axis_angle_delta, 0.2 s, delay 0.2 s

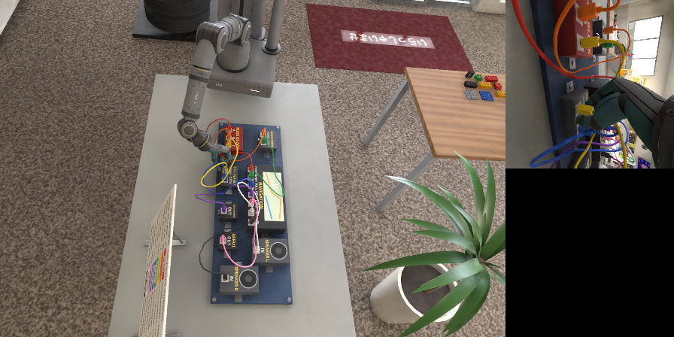R 558 41 60, 52 28 -81, -46 89 0, 13, tips 13 21 104, 13 57 105, 5 36 61. Base. Camera 1234 108 1184, -52 3 -85, -11 99 11

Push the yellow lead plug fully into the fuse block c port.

position: -3.7 -1.8 7.4; rotation: 0.48 -0.45 -0.75 0.4; gripper: 1.4; thumb: 0.0 -0.1 0.0; index: 0.0 0.0 0.0; middle: 0.0 0.1 0.2
base: 0.0 0.0 0.0
